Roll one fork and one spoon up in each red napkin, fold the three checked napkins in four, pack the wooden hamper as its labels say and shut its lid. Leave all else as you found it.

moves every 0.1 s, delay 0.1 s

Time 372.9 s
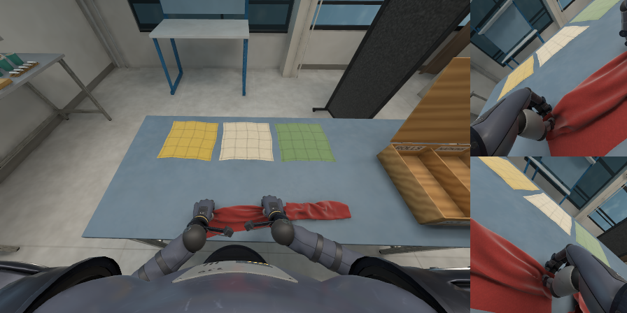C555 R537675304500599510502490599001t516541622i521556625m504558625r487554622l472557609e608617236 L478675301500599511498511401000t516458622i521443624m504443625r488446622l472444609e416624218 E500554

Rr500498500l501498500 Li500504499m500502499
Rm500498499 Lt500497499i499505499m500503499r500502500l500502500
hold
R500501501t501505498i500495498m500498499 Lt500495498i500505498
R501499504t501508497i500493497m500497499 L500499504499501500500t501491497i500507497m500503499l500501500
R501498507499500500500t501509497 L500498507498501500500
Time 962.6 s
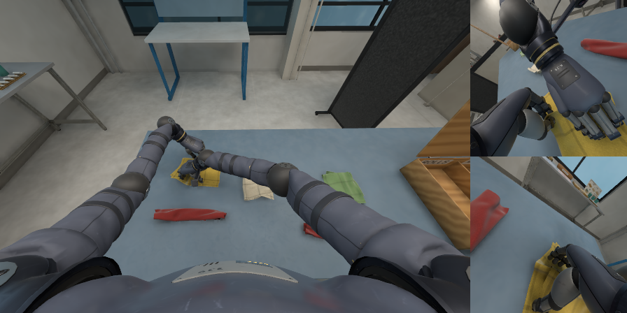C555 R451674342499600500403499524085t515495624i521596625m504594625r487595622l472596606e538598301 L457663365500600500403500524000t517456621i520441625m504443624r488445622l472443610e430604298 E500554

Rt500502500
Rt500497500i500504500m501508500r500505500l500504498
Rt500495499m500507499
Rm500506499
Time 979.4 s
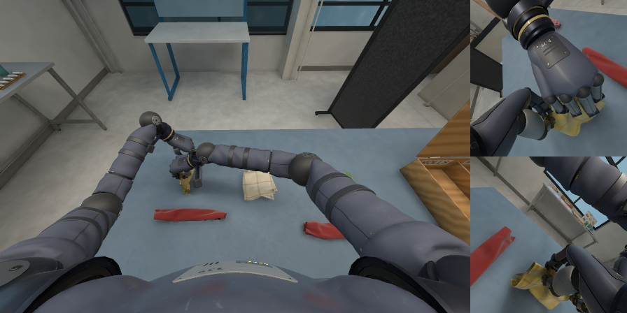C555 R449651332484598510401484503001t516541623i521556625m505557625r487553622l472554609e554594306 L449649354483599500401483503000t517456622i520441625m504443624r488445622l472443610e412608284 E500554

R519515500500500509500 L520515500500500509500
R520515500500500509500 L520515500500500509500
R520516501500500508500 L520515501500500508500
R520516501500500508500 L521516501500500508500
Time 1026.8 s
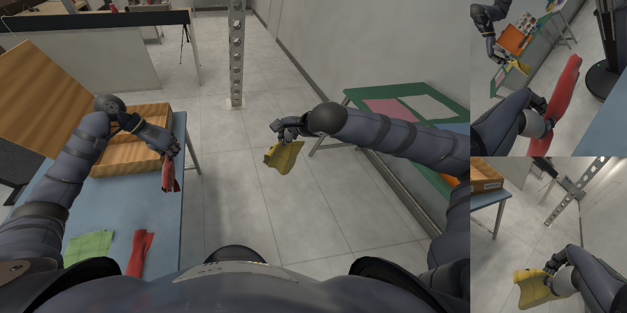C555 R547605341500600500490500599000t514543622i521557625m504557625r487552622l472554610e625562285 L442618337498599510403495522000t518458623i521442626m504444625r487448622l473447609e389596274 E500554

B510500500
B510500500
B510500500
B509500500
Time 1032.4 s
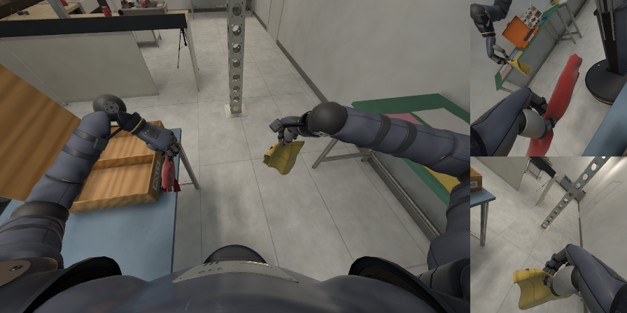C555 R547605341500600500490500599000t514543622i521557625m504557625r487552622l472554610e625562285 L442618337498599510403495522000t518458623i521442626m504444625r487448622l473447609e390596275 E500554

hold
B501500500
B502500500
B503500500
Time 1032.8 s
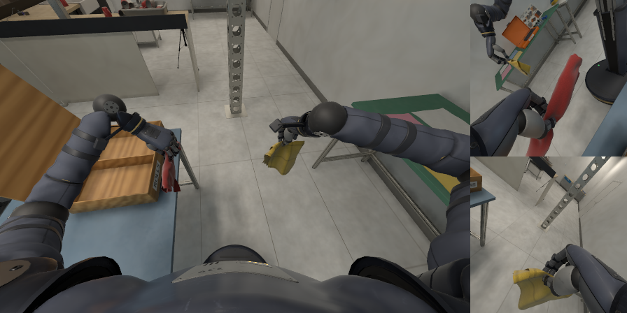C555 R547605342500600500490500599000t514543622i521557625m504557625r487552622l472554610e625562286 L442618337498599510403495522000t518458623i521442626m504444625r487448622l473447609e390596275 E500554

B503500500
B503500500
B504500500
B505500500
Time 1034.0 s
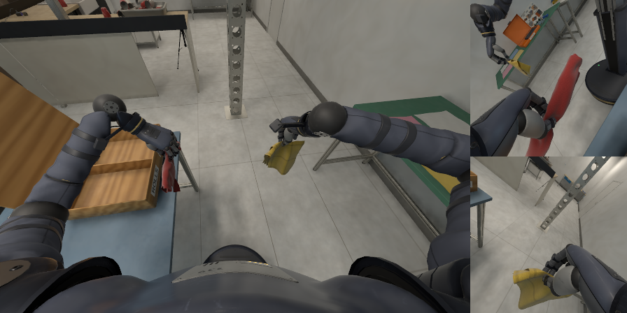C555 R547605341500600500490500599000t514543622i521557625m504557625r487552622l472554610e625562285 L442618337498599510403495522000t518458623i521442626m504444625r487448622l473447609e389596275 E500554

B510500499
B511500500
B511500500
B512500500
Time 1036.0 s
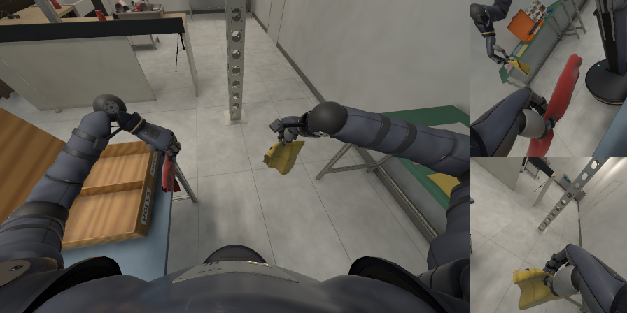C555 R547605341500600500490500599000t514543622i521557625m504557625r487552622l472554610e625562286 L442618337498599510403495522000t518458623i521442626m504444625r487448622l473447609e390596275 E500554

B518500499
B518500499
B518500500
B518500500
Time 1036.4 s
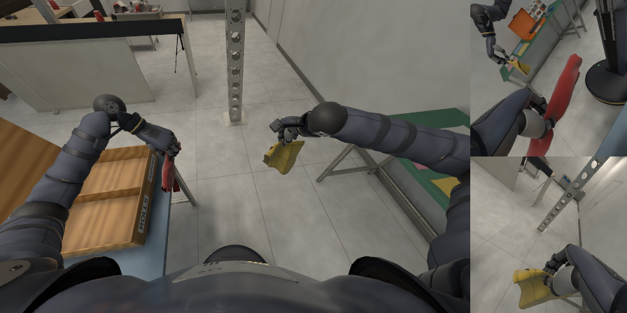C555 R547605341500600500490500599000t514543622i521557625m504557625r487552622l472554610e625562285 L442618337498599510403495522000t518458623i521442626m504444625r487448622l473447609e390596274 E500554

B518500500
B518500500
B518500500
B518500500
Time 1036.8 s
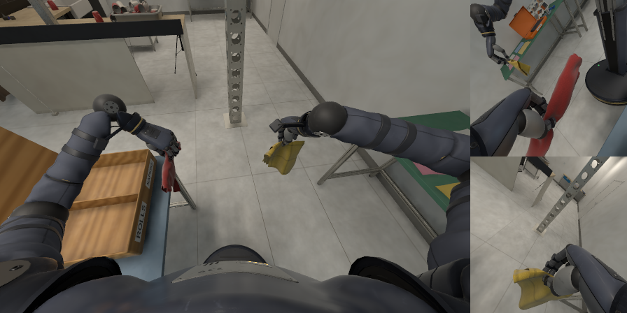C555 R547605341500600500490500599000t514543622i521557625m504557625r487552622l472554610e625562285 L442618337498599510403495522000t518458623i521442626m504444625r487448622l473447609e389596274 E500554

B518500500
B518500499
B518500499
B518500500
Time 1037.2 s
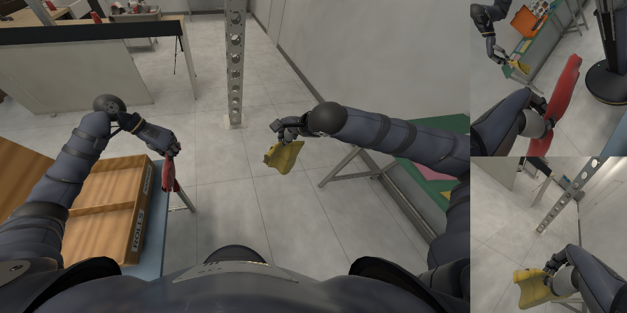C555 R547605341500600500490500599000t514543622i521557625m504557625r487552622l472554610e625562286 L442618337498599510403495522000t518458623i521442626m504444625r487448622l473447609e390596275 E500554

B518500500
B518500500
B517500500
B517500500
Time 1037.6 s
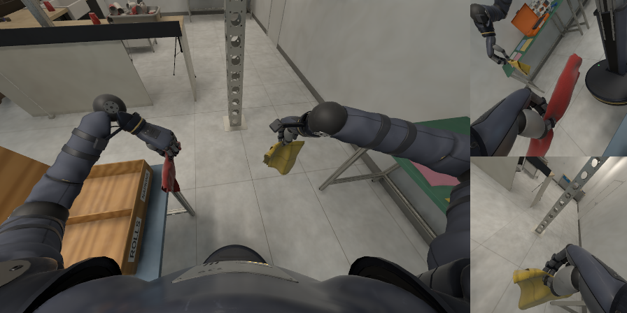C555 R547605341500600500490500599000t514543622i521557625m504557625r487552622l472554610e625562285 L442618337498599510403495522000t518458623i521442626m504444625r487448622l473447609e390596274 E500554

B517500500
B517500500
B517500500
B517500499
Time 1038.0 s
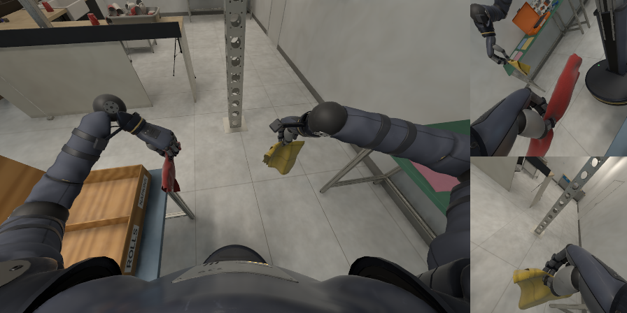C555 R547605341500600500490500599000t514543622i521557625m504557625r487552622l472554610e625562285 L442618337498599510403495522000t518458623i521442626m504444625r487448622l473447609e389596274 E500554

B516500499
B515500500
B515500500
B515500500
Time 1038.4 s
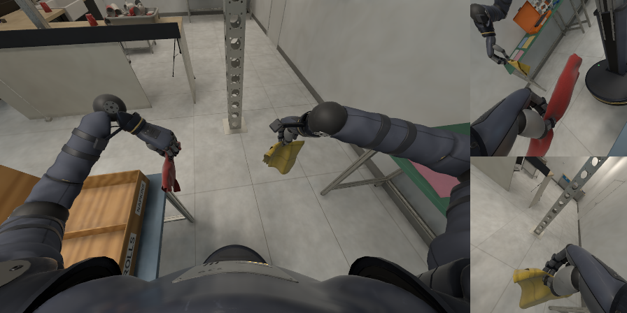C555 R547605341500600500490500599000t514543622i521557625m504557625r487552622l472554610e625562285 L442618337498599510403495522000t518458623i521442626m504444625r487448622l473447609e389596274 E500554

B515500500
B515500500
B514500500
B513500500
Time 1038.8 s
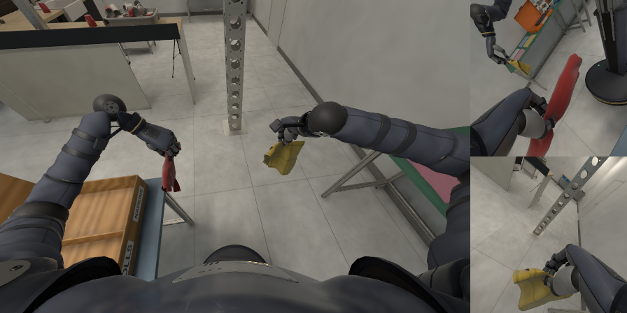C555 R547605341500600500490500599000t514543622i521557625m504557625r487552622l472554610e625562286 L442618337498599510403495522000t518458623i521442626m504444625r487448622l473447609e390596275 E500554

B513500500
B513500500
B512500500
B511500500
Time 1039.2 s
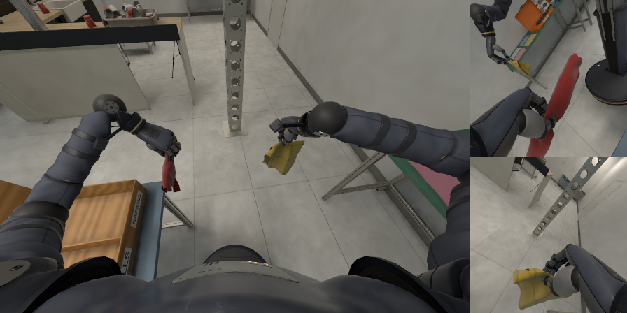C555 R547605342500600500490500599000t514543622i521557625m504557625r487552622l472554610e625562286 L442618337498599510403495522000t518458623i521442626m504444625r487448622l473447609e390596275 E500554

B511500499
B511500499
B510500500
B509500500
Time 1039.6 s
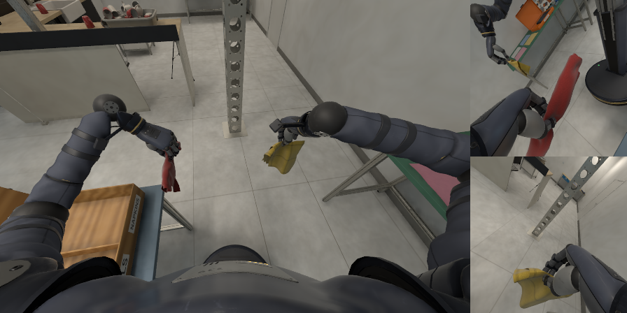C555 R547605341500600500490500599000t514543622i521557625m504557625r487552622l472554610e625562285 L442618337498599510403495522000t518458623i521442626m504444625r487448622l473447609e389596275 E500554

B509500500
B509500500
B508500500
B507500500
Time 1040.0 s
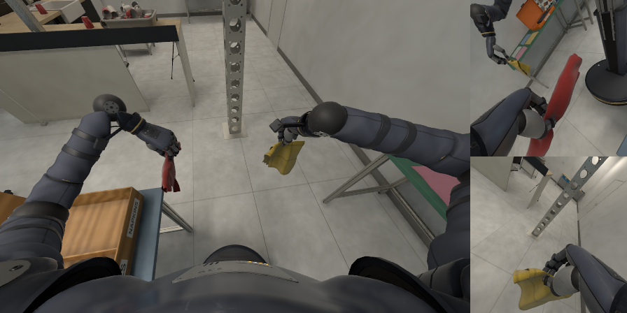C555 R547605341500600500490500599000t514543622i521557625m504557625r487552622l472554610e625562285 L442618337498599510403495522000t518458623i521442626m504444625r487448622l473447609e390596275 E500554

B506500500
B506500500
B505500500
B504500500
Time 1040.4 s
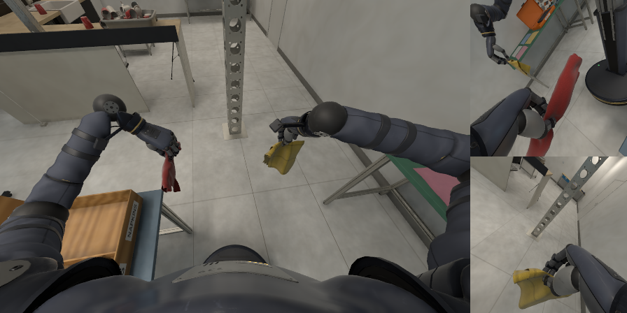C555 R547605341500600500490500599000t514543622i521557625m504557625r487552622l472554610e625562286 L442618337498599510403495522000t518458623i521442626m504444625r487448622l473447609e389596275 E500554

B504500500
B504500500
B503500500
hold
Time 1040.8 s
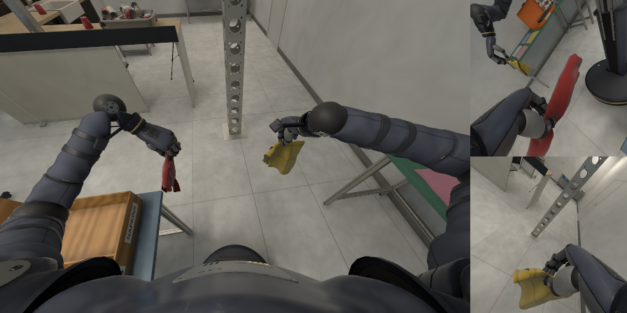C555 R547605341500600500490500599000t514543622i521557625m504557625r487552622l472554610e625562285 L442618337498599510403495522000t518458623i521442626m504444625r487448622l473447609e390596275 E500554

B501500500
hold
hold
B501500502
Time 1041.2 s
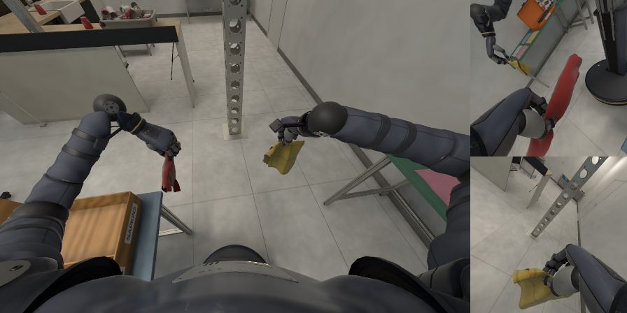C555 R547605341500600500490500599000t514543622i521557625m504557625r487552622l472554610e625562286 L442618337498599510403495522000t518458623i521442626m504444625r487448622l473447609e390596275 E500554

B501500505
B501500508
B501500511
B502500513
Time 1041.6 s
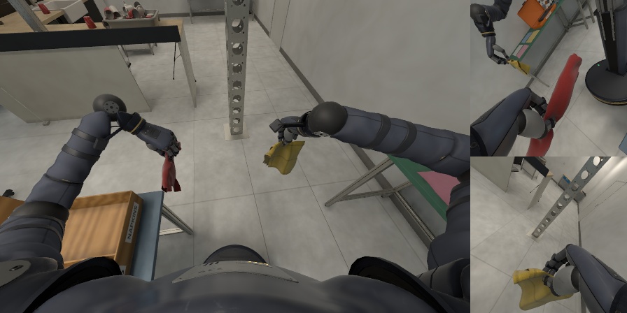C555 R547605341500600500490500599000t514543622i521557625m504557625r487552622l472554610e625562285 L442618337498599510403495522000t518458623i521442626m504444625r487448622l473447609e390596275 E500554

B502500515
B502500516
B502500516
B502500516
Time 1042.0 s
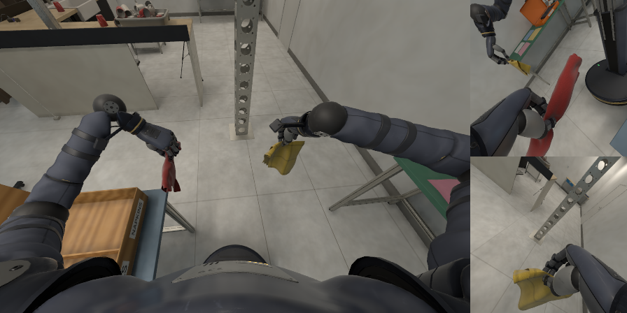C555 R547605341500600500490500599000t514543622i521557625m504557625r487552622l472554610e626562285 L442618337498599510403495522000t518458623i521442626m504444625r487448622l473447609e390596276 E500554

B503500517
B503500517
B502500516
B502500514
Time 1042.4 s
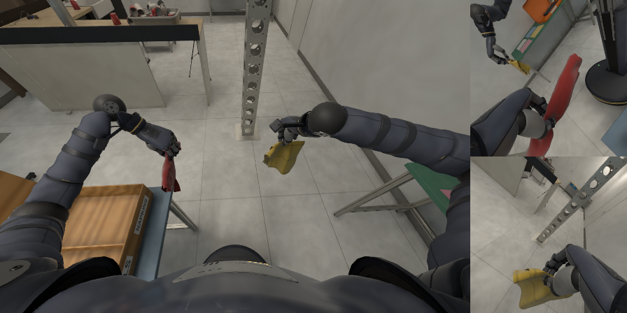C555 R547605341500600500490500599000t515543622i521557625m504557625r487552622l472554610e626562285 L442618337498599510403495522000t518458623i521442626m504444625r487448622l473447609e390596276 E500554

B502500512
B500500499
R501500500 L501499500
R503500498 L503499500r500501500
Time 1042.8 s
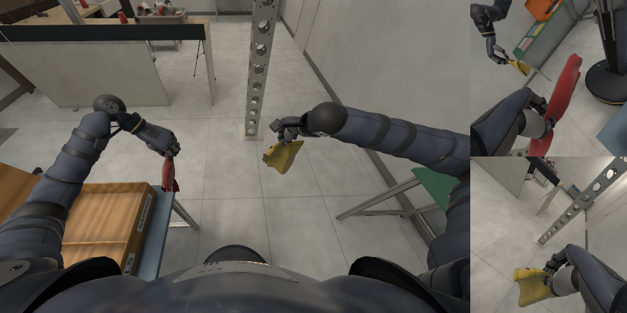C555 R547605341500600500490500599000t515543622i521557625m504557625r487552622l472554610e625562285 L442618337498599510403496522000t518458623i521442626m504444625r487448622l473447609e390596275 E500554

hold
R499500500 L499500500
hold
R498499501 L498500499
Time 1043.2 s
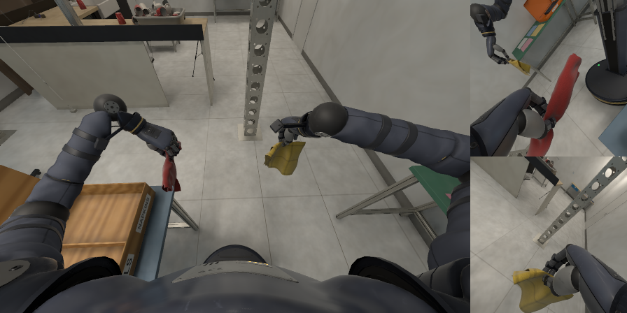C555 R548605341500600500490500599000t515543622i521557625m504557625r487552622l472554610e625562285 L442618337498599510403495522000t518458623i521442626m504444625r487448622l473447609e389596275 E500554

hold
hold
hold
hold
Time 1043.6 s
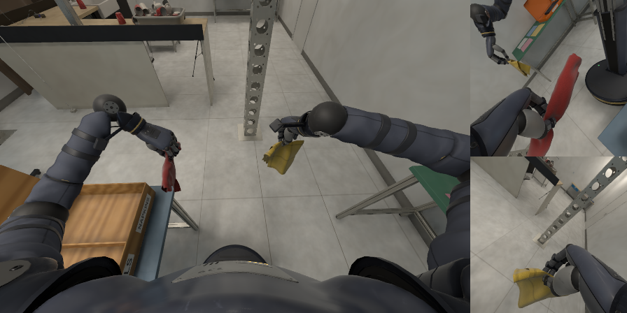C555 R547605341500600500490500599000t515543622i521557625m504557625r487552622l472554610e625562286 L442618337498599510403495522000t518458623i521442626m504444625r487448622l473447609e389596275 E500554

hold
hold
hold
hold
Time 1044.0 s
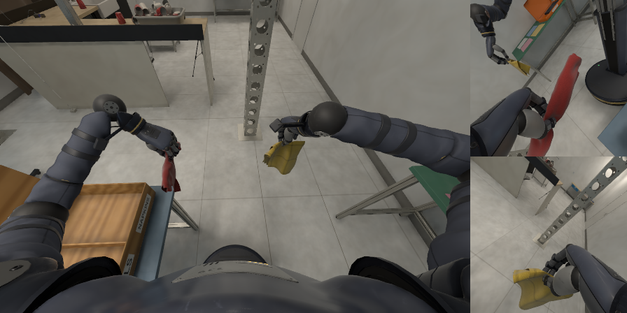C555 R547605341500600500490500599000t515543622i521557625m504557625r487552622l472554610e625562286 L442618337498599510403495522000t518458623i521442626m504444625r487448622l473447609e390596275 E500554

hold
hold
hold
hold
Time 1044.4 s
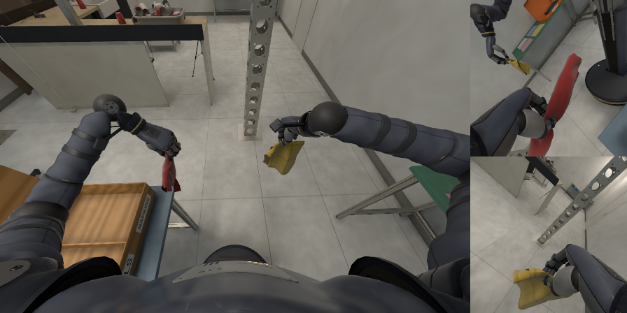C555 R547605341500600500490500599000t515543622i521557625m504557625r487552622l472554610e625562286 L442618337498599510403495522000t518458623i521442626m504444625r487448622l473447609e389596275 E500554

hold
hold
hold
hold
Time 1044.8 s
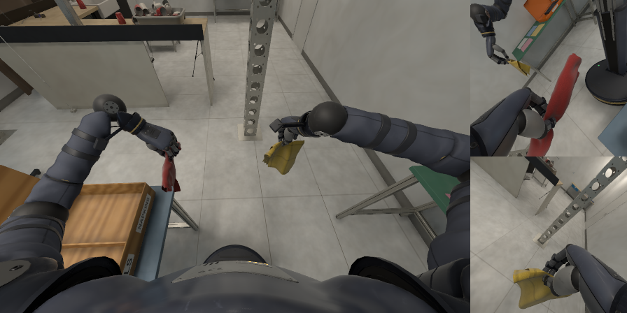C555 R547605341500600500490500599000t515543622i521557625m504557625r487552622l472554610e625562286 L442618337498599510403495522000t518458623i521442626m504444625r487448622l473447609e389596275 E500554

hold
hold
hold
hold
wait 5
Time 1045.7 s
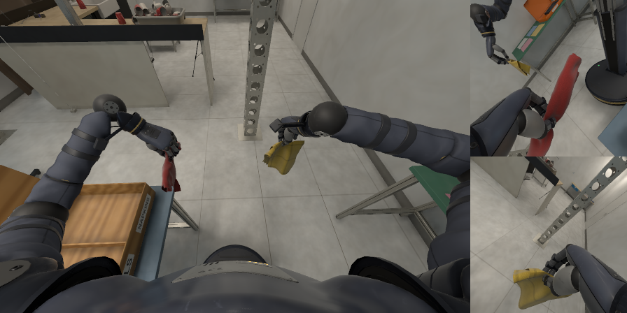C555 R547605341500600500490500599000t515543622i521557625m504557625r487552622l472554610e625562286 L442618337498599510403495522000t518458623i521442626m504444625r487448622l473447609e389596275 E500554

hold
hold
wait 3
B503500500
B505500500
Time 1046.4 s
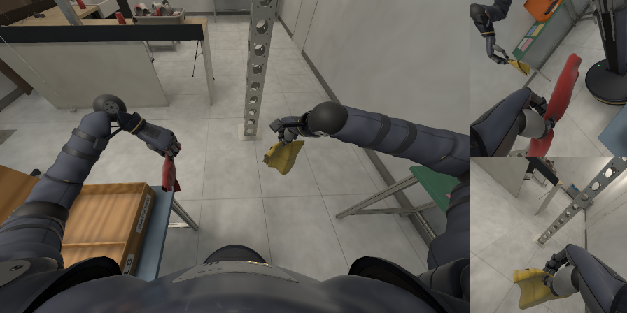C555 R547605341500600500490500599000t515543622i521557625m504557625r487552622l472554610e625562286 L442618337498599510403495522000t518458623i521442626m504444625r487448622l473447609e389596275 E500554

B507500500
R500501501 B508500500
B509500500
B510500500
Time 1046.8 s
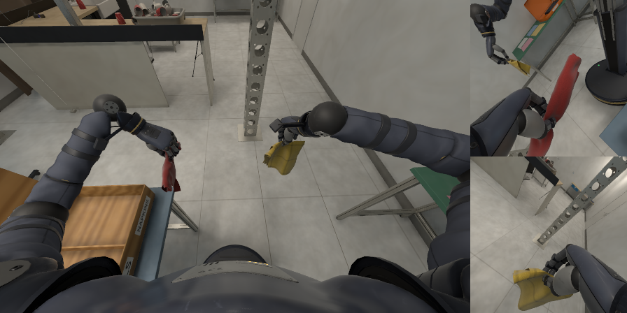C555 R547605342500600500490500599000t515543622i521557625m504557625r487552622l472554610e625562286 L442618337498599510403495522000t518458623i521442626m504444625r487448622l473447609e389596276 E500554

B510500500
B510500500
B509500500
B508500500
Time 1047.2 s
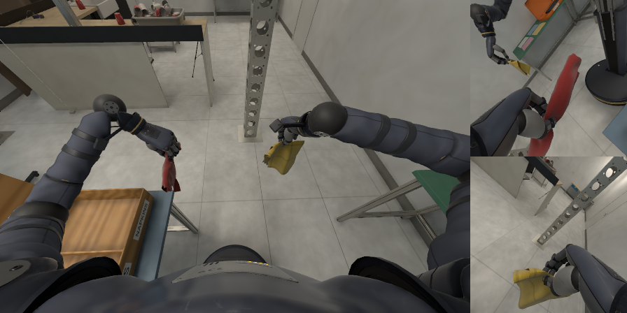C555 R547605341500600500490500599000t515543622i521557625m504557625r487552622l472554610e625562286 L442618337498599510403495522000t518458623i521442626m504444625r487448622l473447609e389596275 E500554

B506500500
B504500500
B503500500
hold
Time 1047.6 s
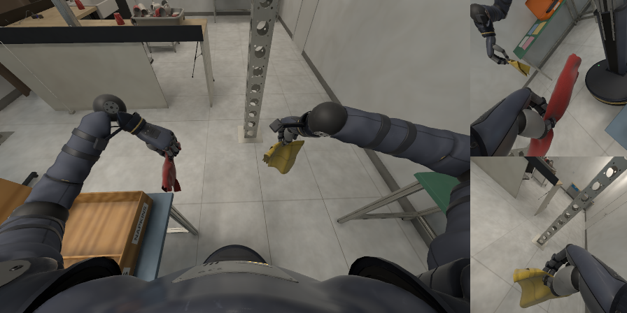C555 R547605341500600500490500599000t515543622i521557625m504557625r487552622l472554610e625562285 L442618337498599510403495522000t518458623i521442626m504444625r487448622l473447609e389596275 E500554

B500500502
B500500505
B500500508
B500500511
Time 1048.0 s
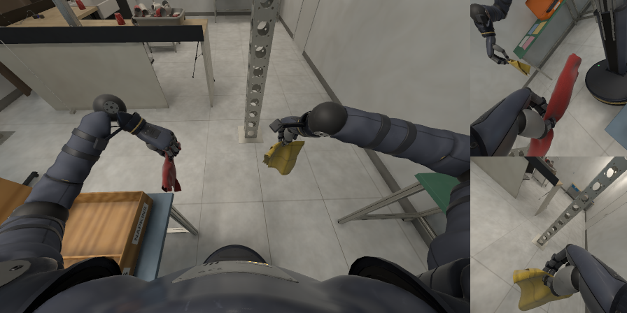C555 R547605341500600500490500599000t515543622i521557625m504557625r487552622l472554610e625562286 L442618337498599510403495522000t518458623i521442626m504444625r487448622l473447609e389596275 E500554

B501500513
B501500514
B501500515
B501500516
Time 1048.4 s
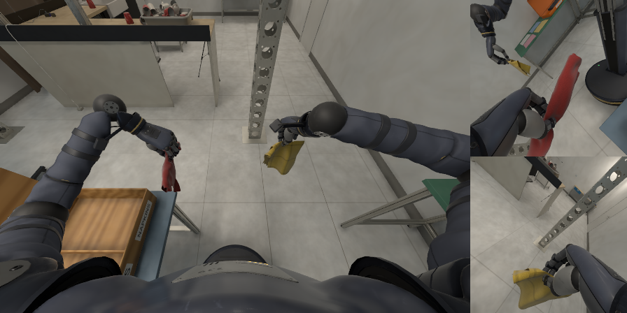C555 R547605341500600500490500599000t515543622i521557625m504557625r487552622l472554610e625562286 L442618337498599510403495522000t518458623i521442626m504444625r487448622l473447609e389596275 E500554

B501500517
B501500517
B501500517
B501500516
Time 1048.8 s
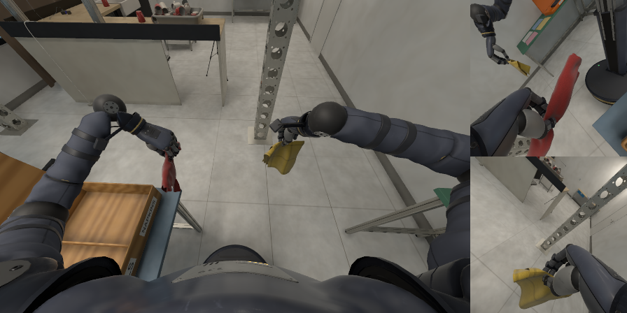C555 R547605341500600500490500599000t515543622i521557625m504557625r487552622l472554610e625562286 L442618337498599510403495522000t518458623i522442626m504444625r487448622l473447609e389596274 E500554

B500500515
B500500513
B501500510
B501500508
